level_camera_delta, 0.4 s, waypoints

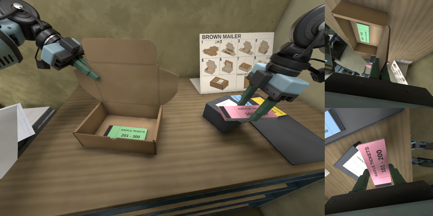R 259 229 267, -17 99 0, 2 0 -100, 55. L -225 168 372, 70 71 -8, 12 -1 99, 3. Base. Head -1 40. Camera 353, 0 64 77, 100 0 0

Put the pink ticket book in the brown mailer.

R336502476500512501490 L500501500500500500497 B500500500 E500499
